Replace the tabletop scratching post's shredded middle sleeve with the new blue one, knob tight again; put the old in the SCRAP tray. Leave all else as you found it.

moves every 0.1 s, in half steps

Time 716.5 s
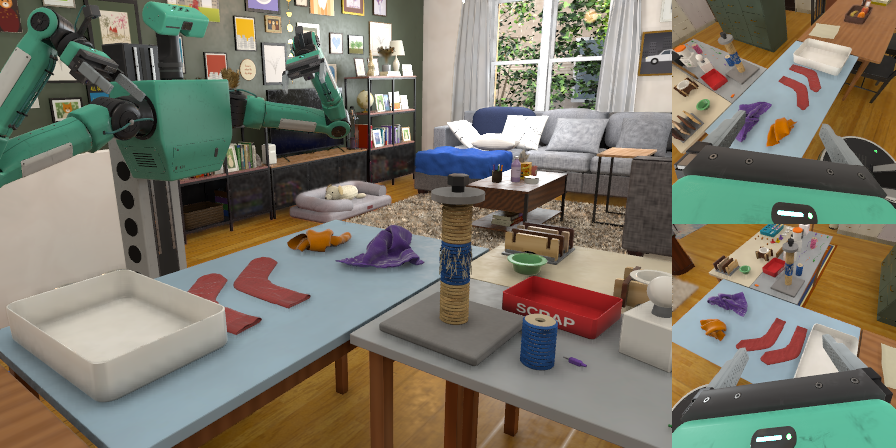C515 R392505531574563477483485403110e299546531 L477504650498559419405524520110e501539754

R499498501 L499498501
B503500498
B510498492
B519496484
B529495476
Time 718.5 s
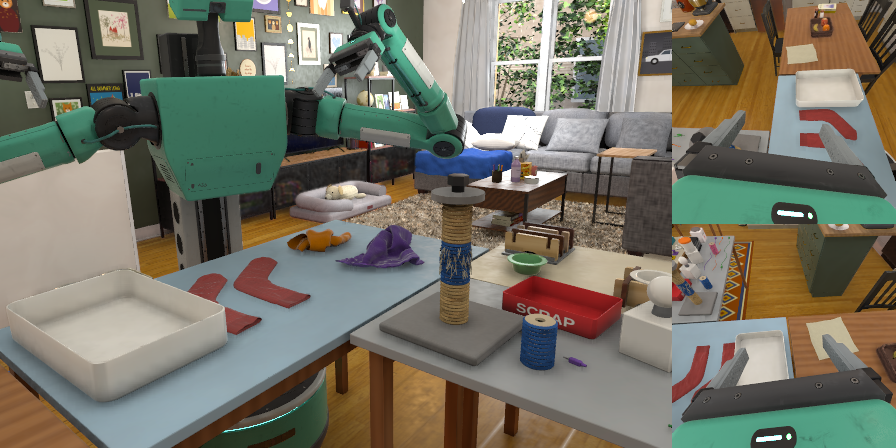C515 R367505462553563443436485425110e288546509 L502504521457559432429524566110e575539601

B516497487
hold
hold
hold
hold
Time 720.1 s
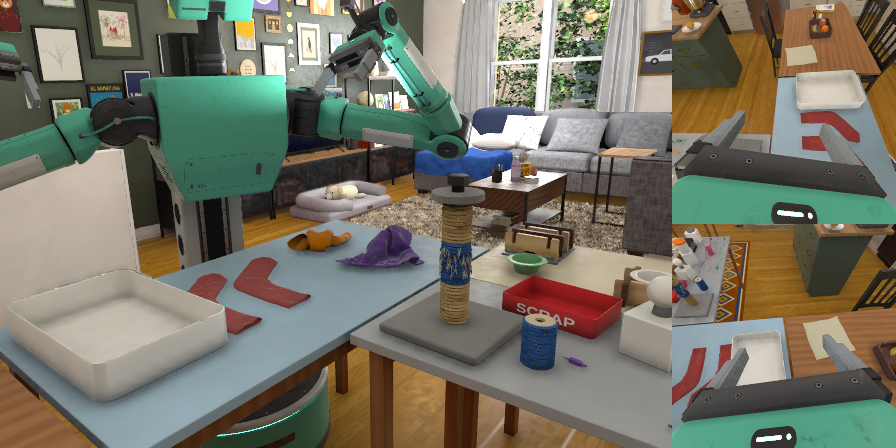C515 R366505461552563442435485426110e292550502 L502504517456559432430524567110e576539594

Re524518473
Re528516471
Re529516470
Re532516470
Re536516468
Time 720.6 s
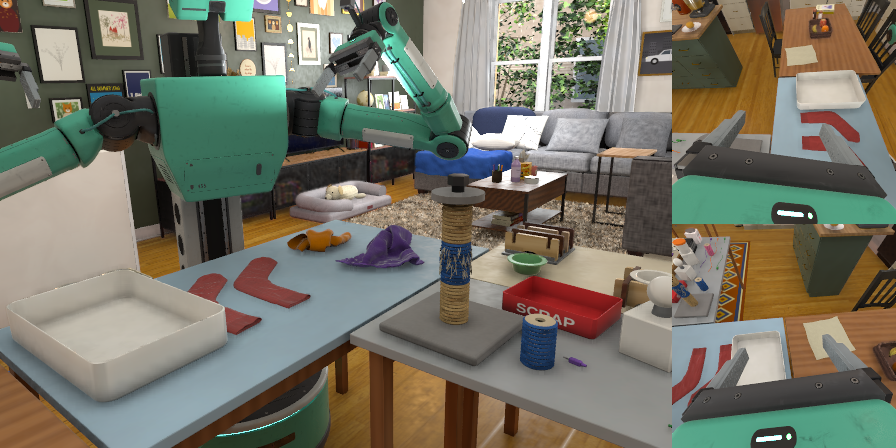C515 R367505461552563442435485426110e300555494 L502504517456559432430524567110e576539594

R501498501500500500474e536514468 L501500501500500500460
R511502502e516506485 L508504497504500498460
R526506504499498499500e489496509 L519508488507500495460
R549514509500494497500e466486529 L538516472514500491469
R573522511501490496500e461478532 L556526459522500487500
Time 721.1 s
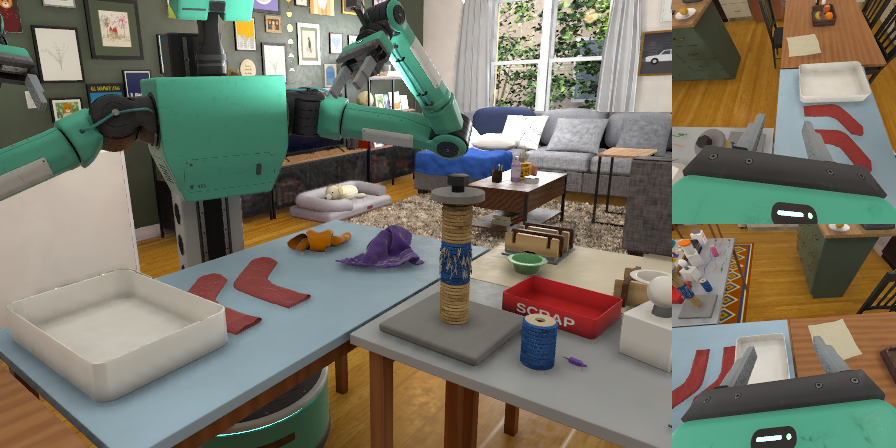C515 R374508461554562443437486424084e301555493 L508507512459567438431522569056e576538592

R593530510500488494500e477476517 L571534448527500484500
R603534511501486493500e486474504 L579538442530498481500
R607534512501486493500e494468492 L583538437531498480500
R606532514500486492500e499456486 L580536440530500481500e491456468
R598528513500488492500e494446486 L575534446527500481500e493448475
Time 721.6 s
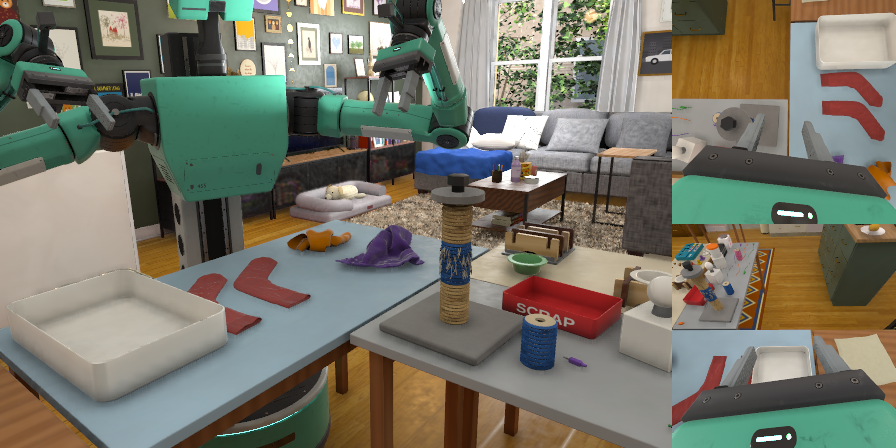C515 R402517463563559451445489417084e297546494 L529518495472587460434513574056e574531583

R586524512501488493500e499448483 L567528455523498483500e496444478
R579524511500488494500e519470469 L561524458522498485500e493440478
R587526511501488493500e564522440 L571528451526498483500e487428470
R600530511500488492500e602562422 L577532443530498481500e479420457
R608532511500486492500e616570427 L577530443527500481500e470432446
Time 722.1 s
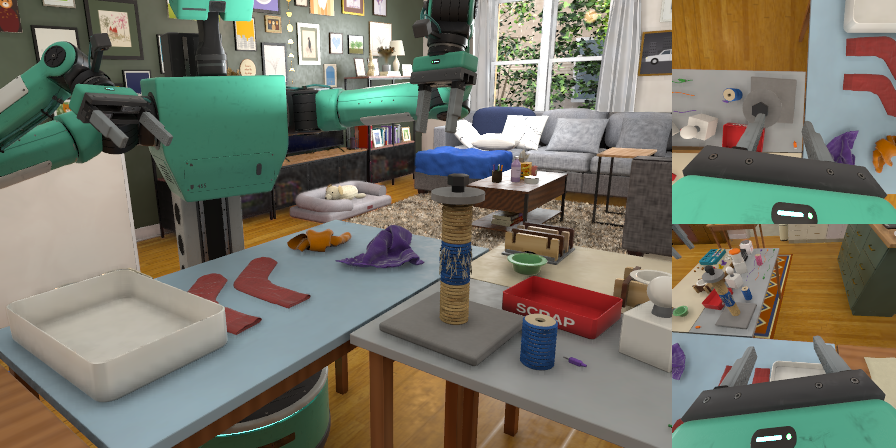C515 R427525465571556458454492412084e308545482 L547526481486598484435504576056e571513575

R608532514501486493500 L568526451523500483500e464448444
R606530514501488493500 L548518467518500486500e468458455
R603530514498488493500 L530508481511498491500e475472467
R603530514498486493500 L515502492
R604532512501486493500
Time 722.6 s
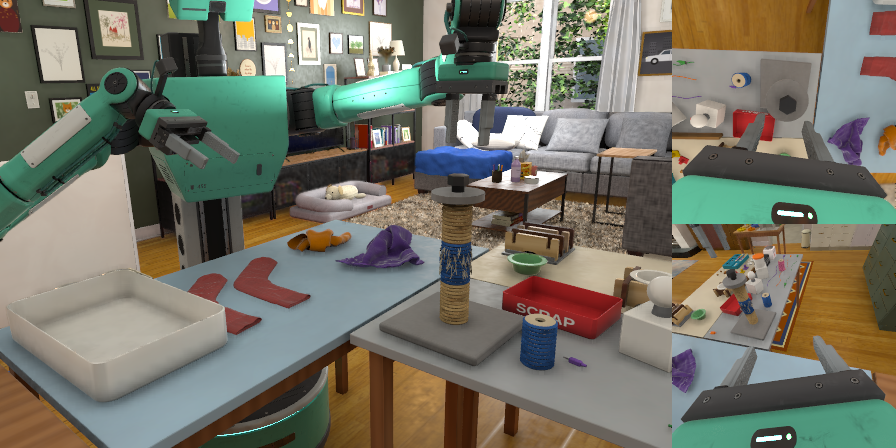C515 R456535467579551468465495407084e337560470 L557530474494600495434500576056e564504566

R606534514501488493500
R604532512501488493500
R603532511501488493500 L499498501
R604532510501488493500
R603532511501488493500
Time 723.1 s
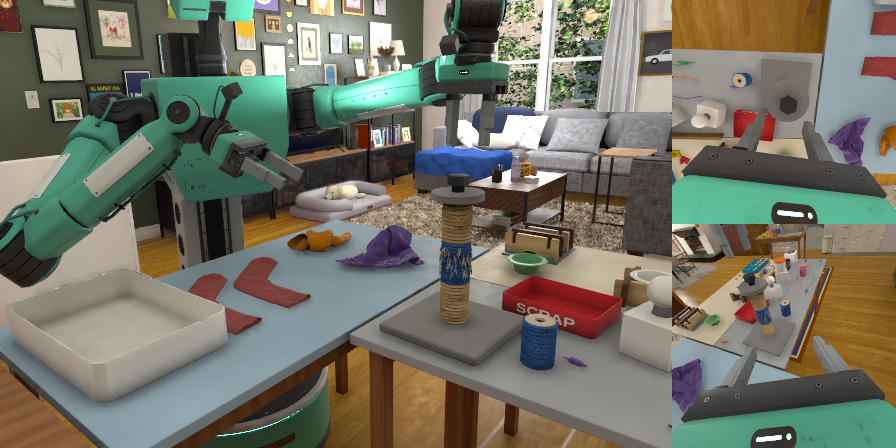C515 R485544470585547477476498403084e361571469 L557530474494600495435500576056e564504566

R601532510501486493500
R602534508500486492500
R602534508500488492500
R603534511501488493500
R601532510501488493500
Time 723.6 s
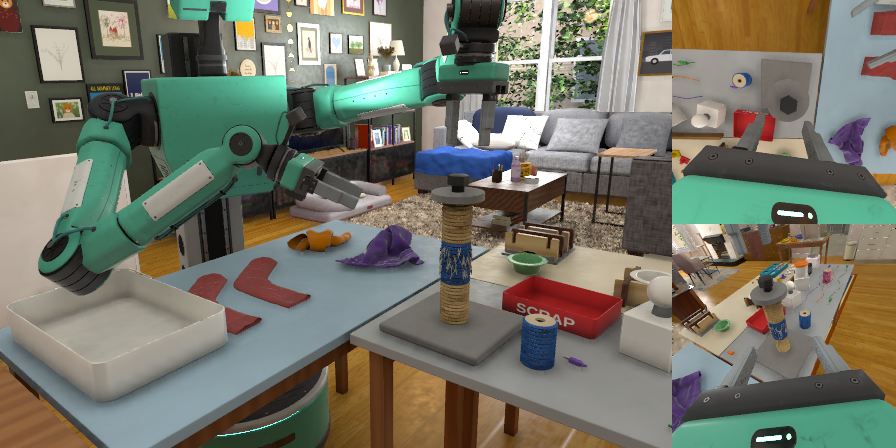C515 R514554472590542489488499401084e382577473 L557530474494600495435500576056e564504566

R598530507501488493500
R588528506501490493500
R570522506500492494500
R547516502500494497500
R523506499
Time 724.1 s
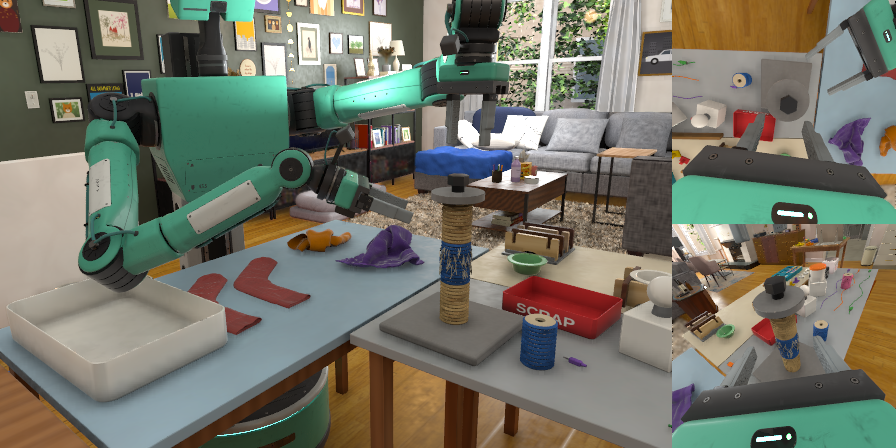C515 R533561474592538496496500400084e397578477 L557530474494600495435500576056e564504566

R506500500501500499500
hold
hold
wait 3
L494496500
R494496500
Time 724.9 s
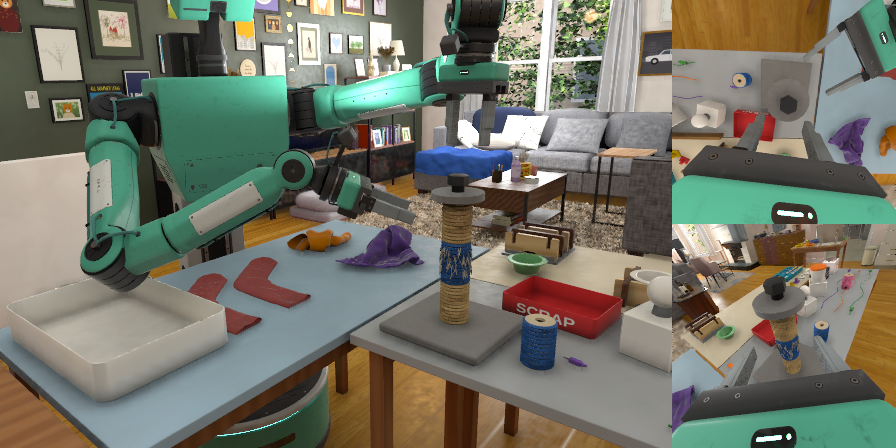C515 R534561474593538496496500400084e398578477 L557530474494600495435500576056e564504566

L496496502
hold
hold
L494508500501500499500
R499498501 L489522501501498499500
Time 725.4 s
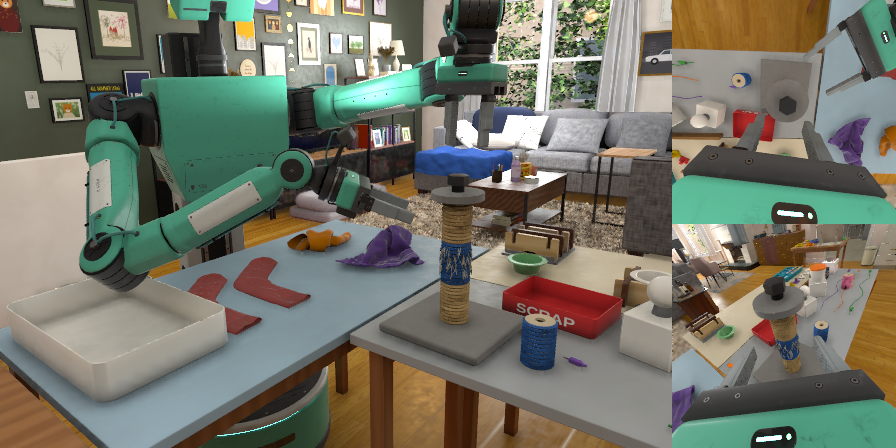C515 R533560473593538496496500400084e398578477 L556531474495600496434500576056e564504566

L484538499503496497500
L487550499503494497500
L487552499504492496500
L492548500504492496500
L493538502504494496500
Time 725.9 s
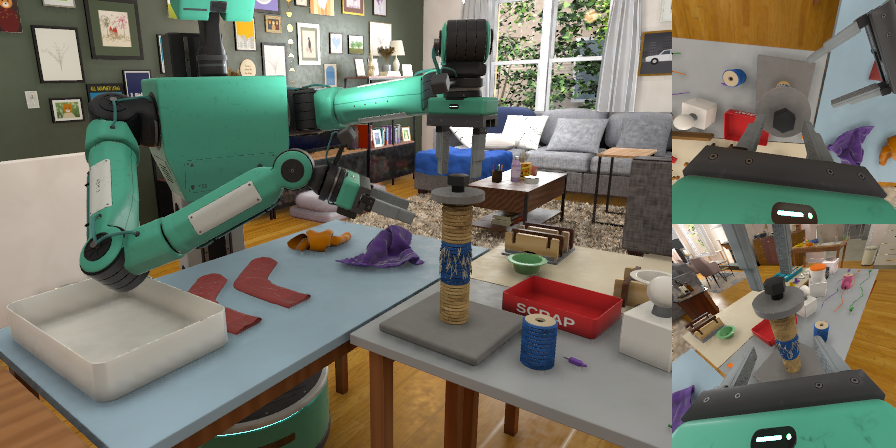C515 R533560473593538496496500400084e398578477 L554544473498600499430500571056e565509565

L497530503503494497500
L499520501501494499500
L499508501501496499500
L497502500
L496500502
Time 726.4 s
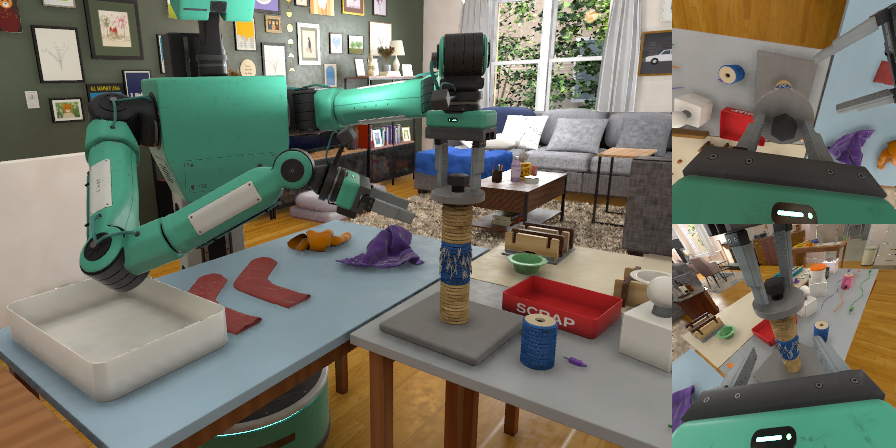C515 R533560473593538496496500400084e398578477 L554549473500600500427500569056e565511565

hold
L499498501
hold
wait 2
L499498501500500500460
L499498501500500500460
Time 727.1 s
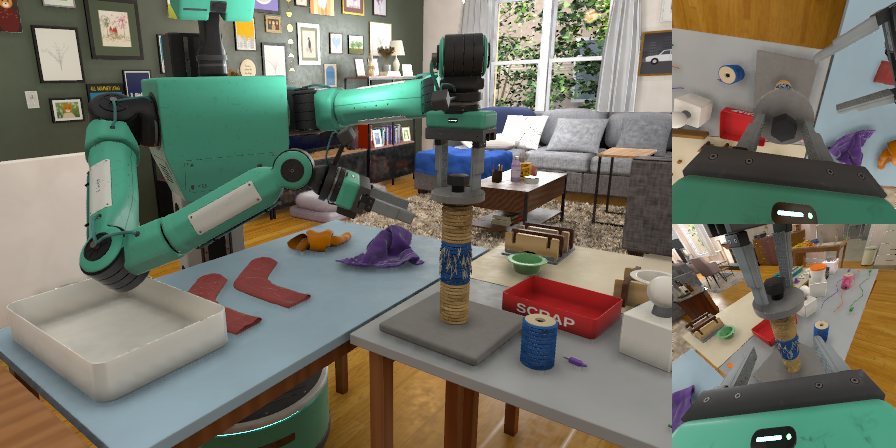C515 R533560473593538496496500400084e398578477 L554549474500600500428500569054e565512565

L496498502500500500460
L496498502500500500468
hold
hold
L496498502500474500500
L497498500500430500500
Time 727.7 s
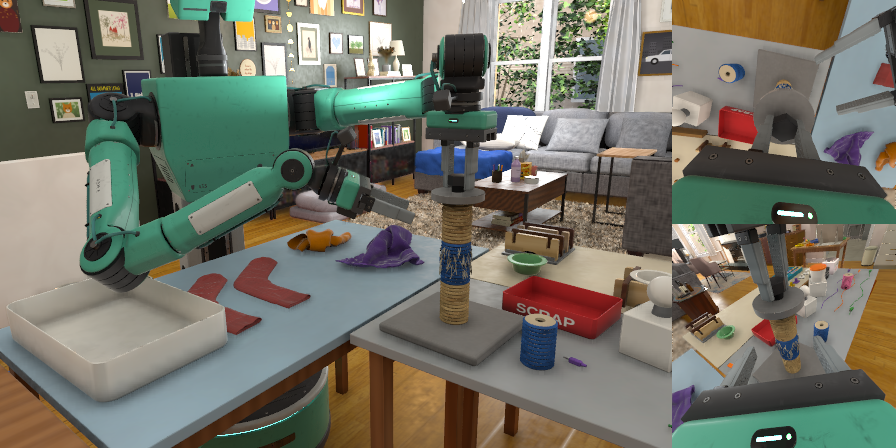C515 R533560473593538496496500400084e398578477 L554549474500600500423500563030e565512565

L497496500500426497500
L499498501501460499500
hold
hold
hold
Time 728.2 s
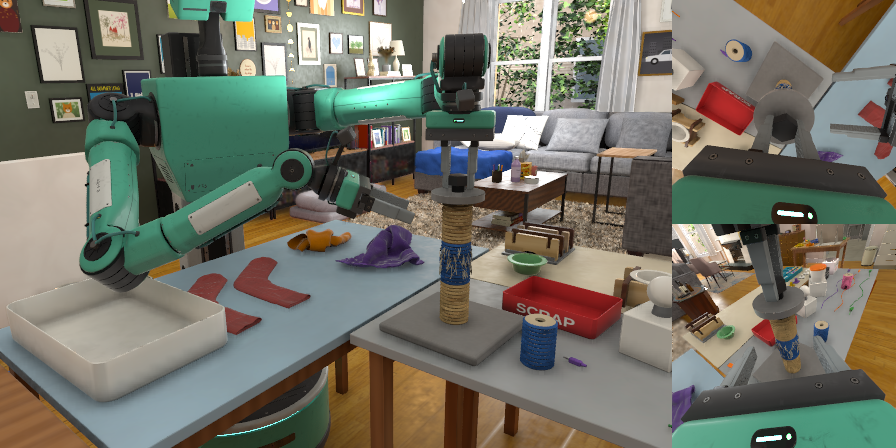C515 R533560473593538496496500400084e398578477 L554549474500600500406500534030e565512565

L499498501500456497500
L499496501500414497500
L499496501500398497500
L500496500500398497500
L500496500501396499500
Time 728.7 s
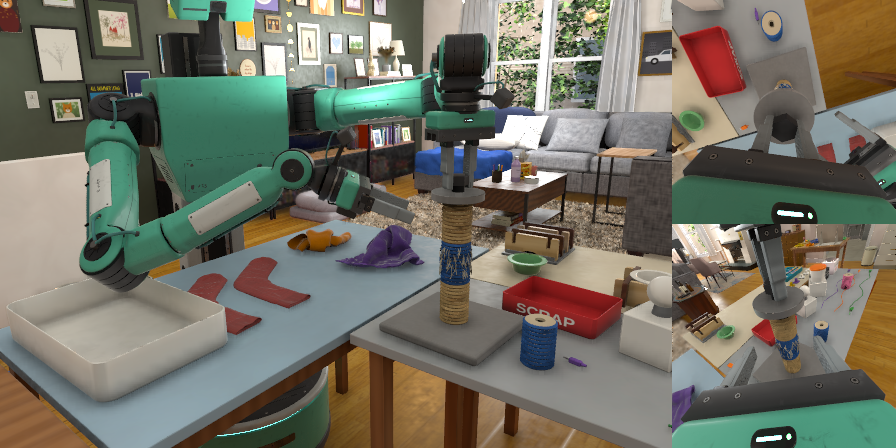C515 R533560473593538496496500400084e398578477 L554549474499600500410499456030e565512565

L500496500501396499500
L501496501501396499500
L501498501501396499500
L501498501503394497500
L503498503503394497500
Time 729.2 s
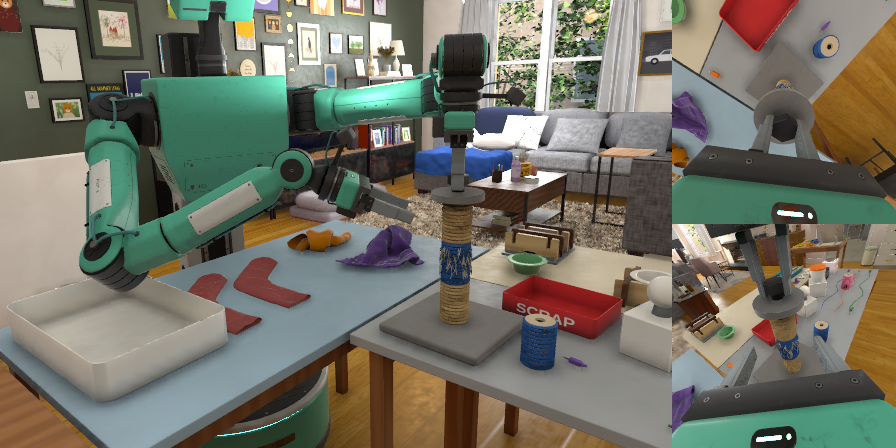C515 R533560473593538496496500400084e398578477 L554549473499600499486499401030e565512565

L503498503501396499500
L502496504501396499500e497494495
L502496504503396500500
L502496504503396500500
L502496504503396500500
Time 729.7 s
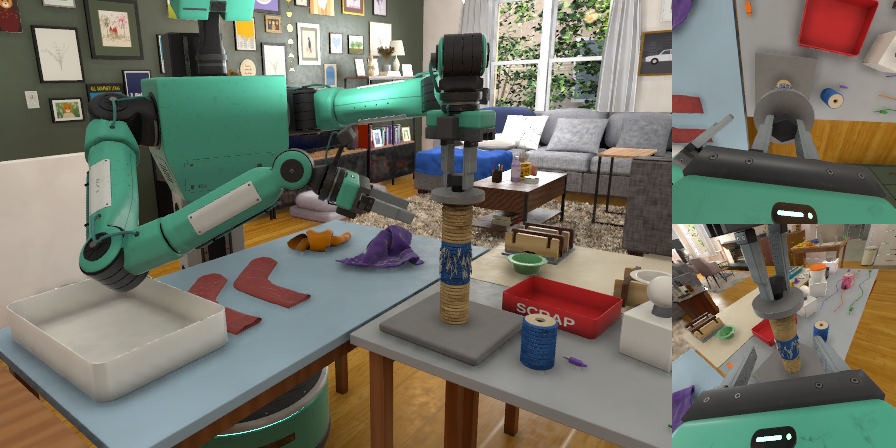C515 R533560473593538496496500400084e398578477 L554549473500600499574499433030e565511565

L500496506503402500500
L500498506503438500500
hold
hold
hold
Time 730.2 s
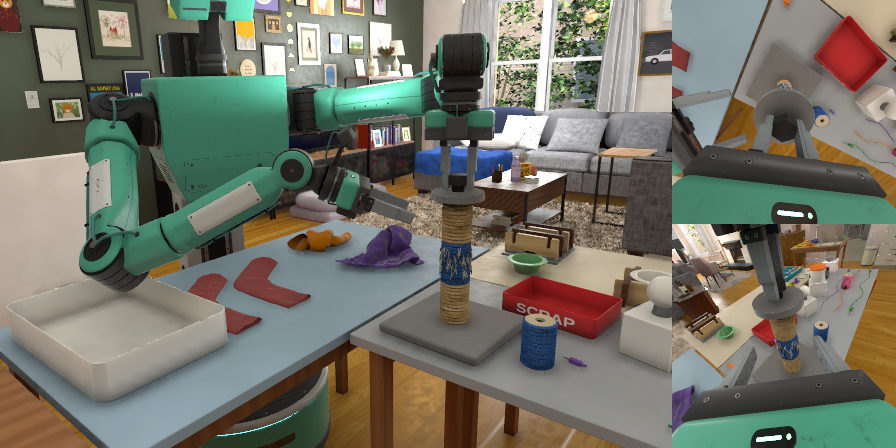C515 R533560473593538496496500400084e398578477 L554549473500600499593499464030e565511565

L500498506503500500515
hold
hold
hold
L497498500500526500500
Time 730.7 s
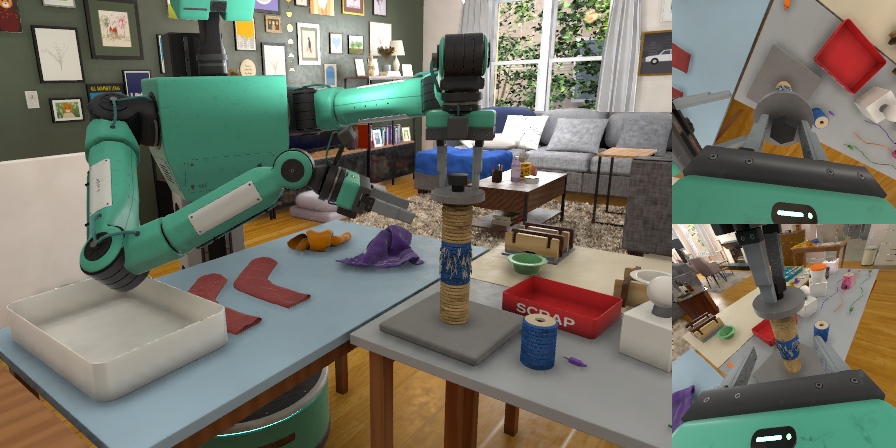C515 R533560474593538496496500400084e398578477 L554549474500600500593500462045e565511565

L497496503500568500500
L497496503500596500500
L497498500501606501500
L497498500501608501500
L497498500500608500500
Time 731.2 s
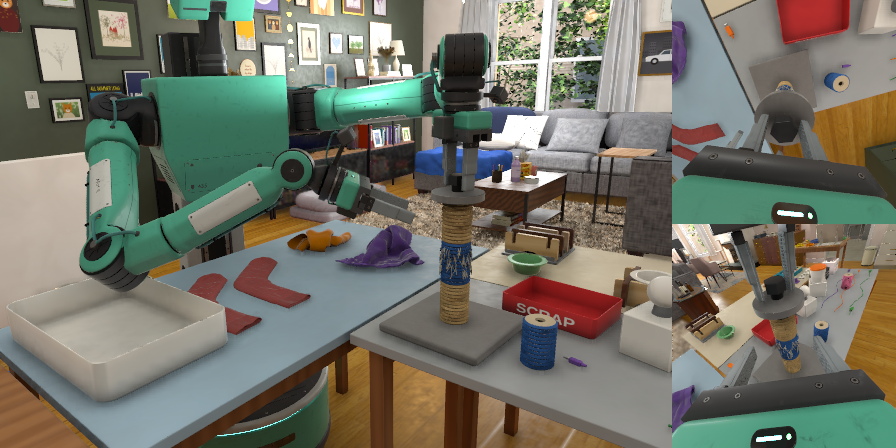C515 R533560473593538496496500400084e398578477 L554549474500600500527501404045e565511565

L499498501500608500500
L499498501500608500500
L497498500499608501500
L497498500499606501500e499498499
L497498503500606500500
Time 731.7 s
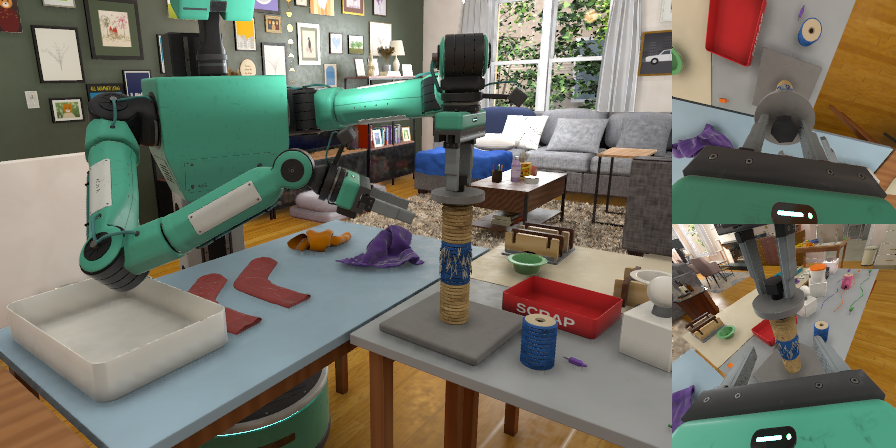C515 R533560473593538496496500400084e398578477 L554549474500600500433500425045e565511565

L497496503500608500500
L497496500500608500500
L497498500500606500500
L497498500500606500500
L499498501500606500500
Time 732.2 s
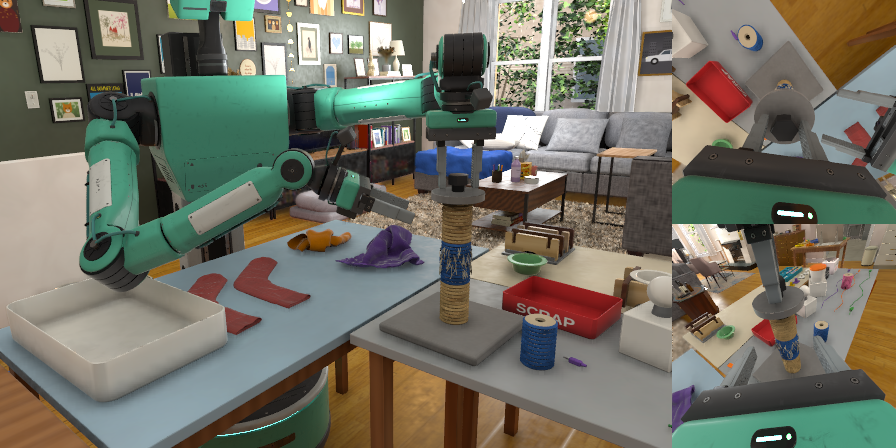C515 R533560473593538496496500400084e398578477 L554549473500600500401500517045e565511565

L499498501500608500500
L499498501501608501500
L497498500501608501500
L497498500500608500500
L497498503499608501500
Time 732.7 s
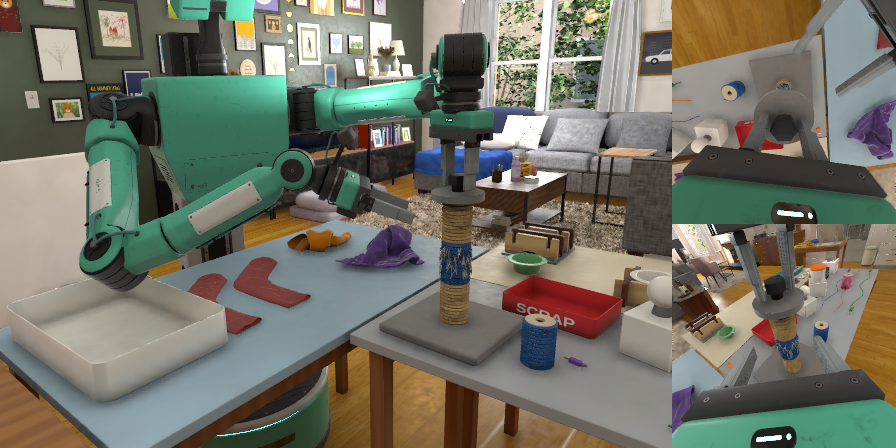C515 R533560473593538496496500400084e398578477 L554549473500600500462500592045e565512565

L497498503501606501500
L499498501500606500500
L497498500500606500500
L497498500500608500500
L497496500500608500500
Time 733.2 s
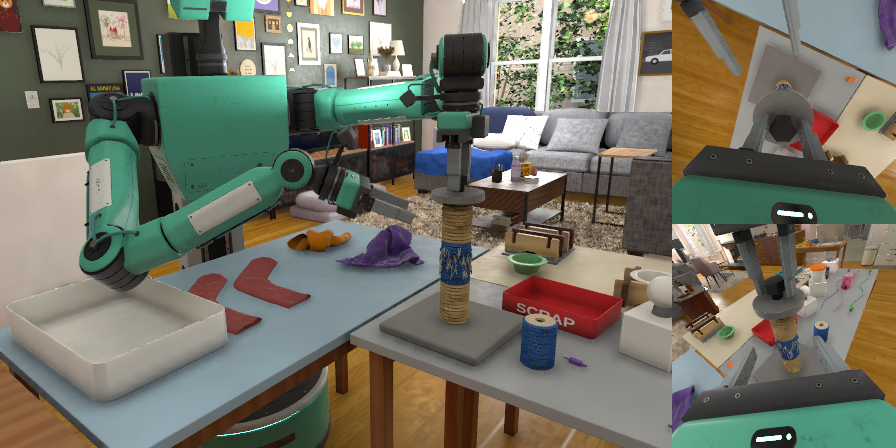C515 R533560473593538496496500400084e398578477 L554549473500600500557500582045e565512565

L499496501501582501500
L497498503501540501500
L496498502500510500500
hold
hold
L499498501500500500460
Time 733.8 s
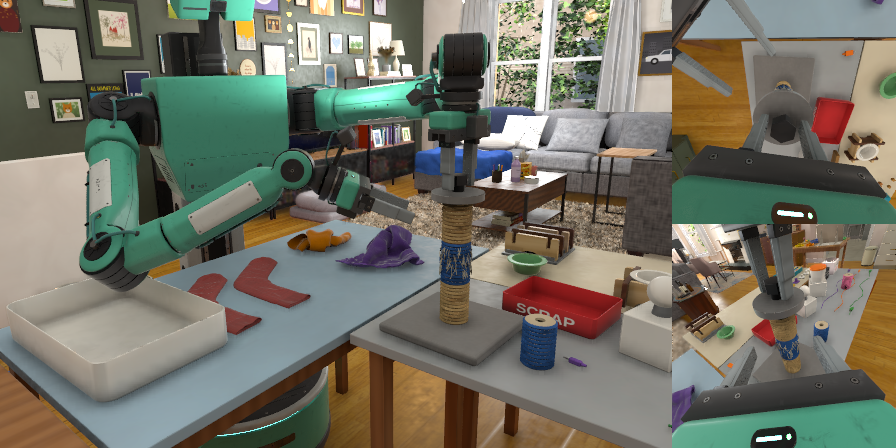C515 R533560473593538496496500400084e398578477 L554549474500600500578500563045e565513565

L499498501500500500460
L499498501500500500460
L500498503500500500490
L499498501500476500490
L499498501500432500490
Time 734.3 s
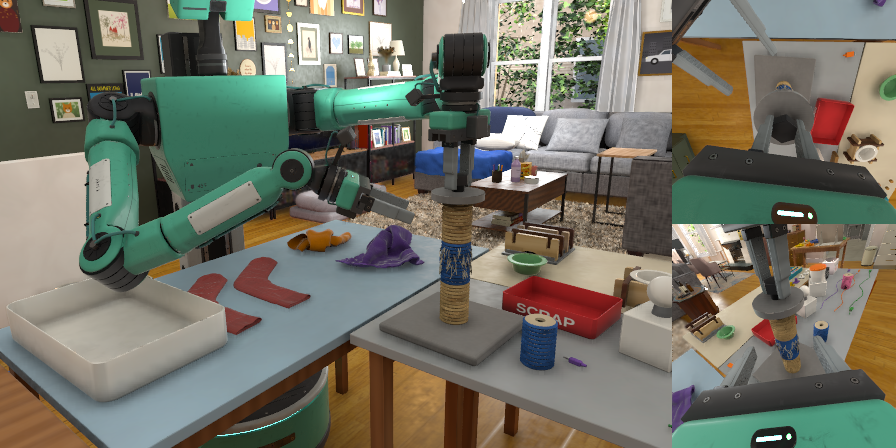C515 R533560473593538496496500400084e398578477 L554549473500600500573500568030e565513564

L499498501499402499500
L499498501500394497500e497494497
L499498501500392497500
L499498501500394497500
L499498501500394497500
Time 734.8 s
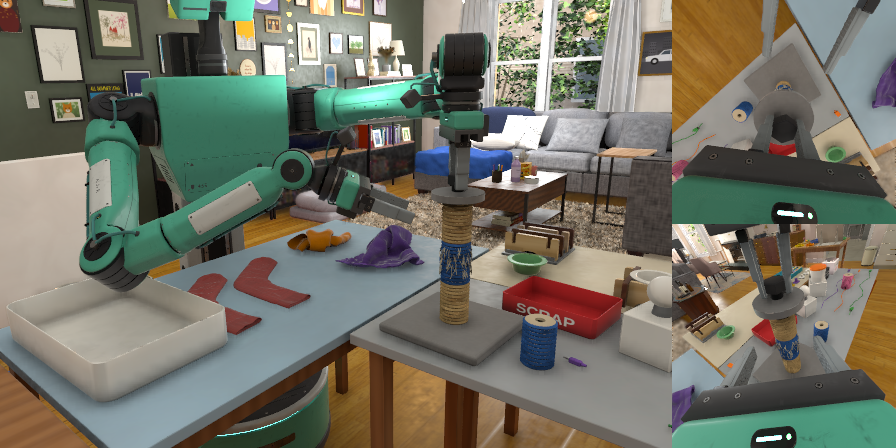C515 R533560473593538496496500400084e398578477 L554549473499600500486500599030e565512565

L499498501501392499500
L499498501501394499500
L499498501501394499500
L499498501501392499500
L499498501503392497500
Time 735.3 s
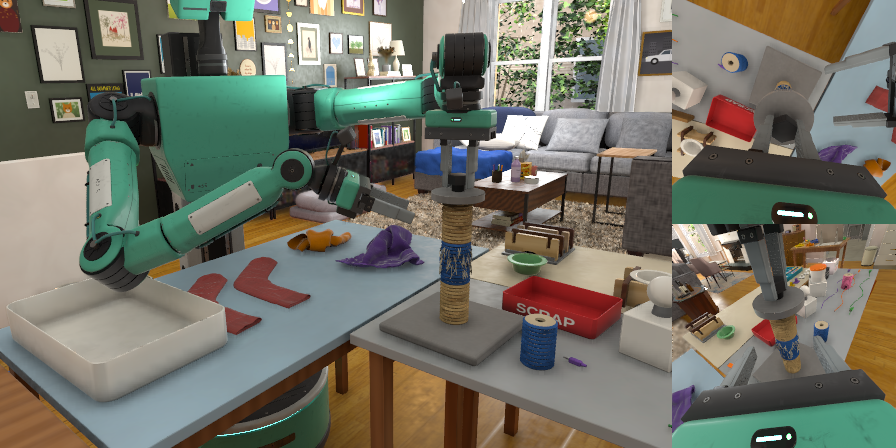C515 R533560473593538496496500400084e398578477 L554549473499600499409500541030e565512565

L499498501503394497500
L499498501501392499500
L499498501501394499500
L497498503501394499500
L497498503503392500500e496492496
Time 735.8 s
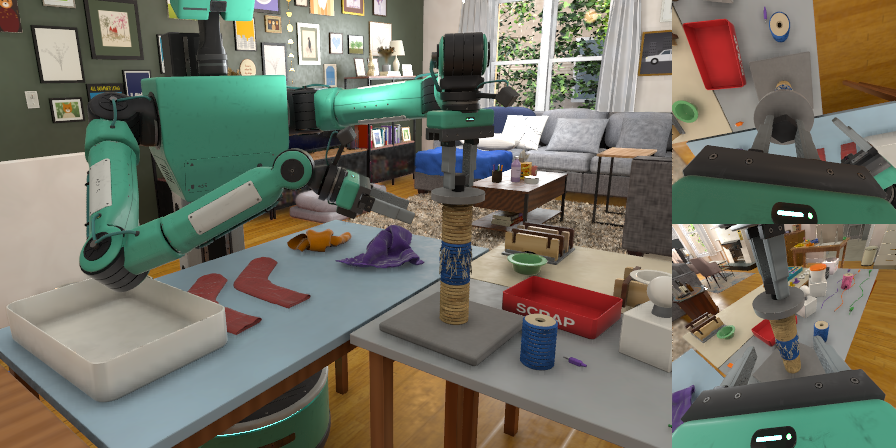C515 R533560473593538496496500400084e398578477 L554549473500600499416499446030e565512565

L497498503503392500500
L497498503503394500500
L497498503503392500500
L497498503503392500500
L497498503503394500500
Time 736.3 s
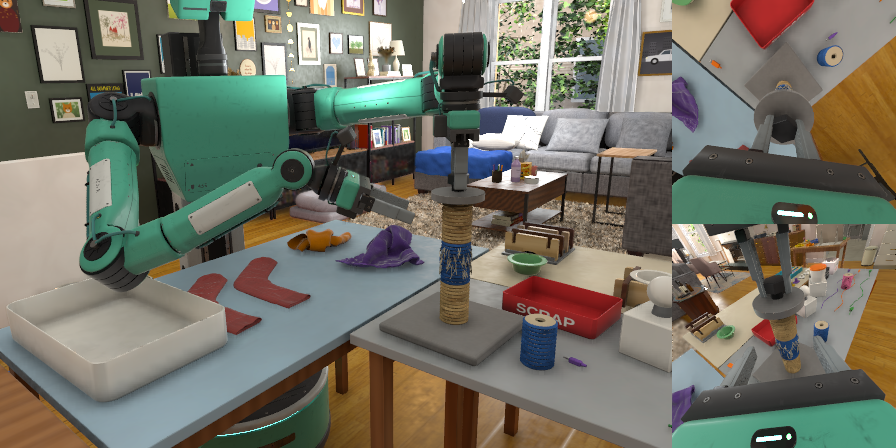C515 R533560473593538496496500400084e398578477 L554548473500600499501499400030e565510565

L497498503503392500500
L497498503501394501500
L499498501500394500500
L499498501500392500500
L499498501500414500500
